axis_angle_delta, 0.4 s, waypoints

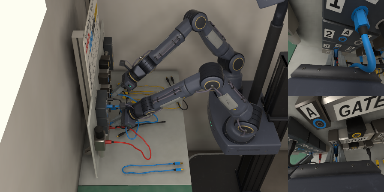R 670 4 241, 72 15 -68, 0 -98 -21, 13. L 670 153 192, 73 -14 -67, -1 -98 20, 13. Base. Camera 555 1254 1466, -2 -71 -71, -100 2 0

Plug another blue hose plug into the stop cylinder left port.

right position: 1.3 -0.1 0.0; rotation: -0.01 -0.84 -0.54 0.3; gripper: 0.0
left position: 1.2 -0.1 0.0; rotation: -0.97 -0.16 -0.21 0.1; gripper: 0.0
base: 0.0 0.0 0.0
